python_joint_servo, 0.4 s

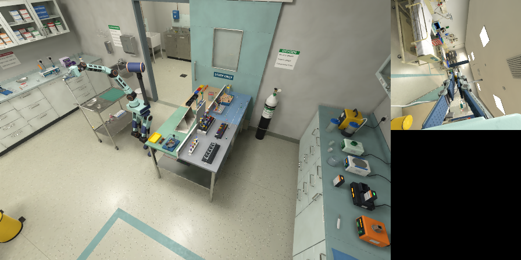R joints 66 21 77 55 26 40 48, 656 -1 1702, 89 46 0, 0 0 100, 10. Torso joints 400. Base. Camera 1226 1862 2427, -60 -41 -69, -55 84 -2
arm.servo_j([1.152, 0.365, 1.346, 0.954, 0.450, 0.695, 0.840])
arm.gripper.move(0.010)
torso.move(0.400)
base.move(0.000, 0.000, 0.000)

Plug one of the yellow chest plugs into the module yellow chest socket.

arm.servo_j([1.158, 0.360, 1.349, 0.959, 0.453, 0.692, 0.840])
arm.gripper.move(0.000)
base.move(0.044, -0.027, -0.124)
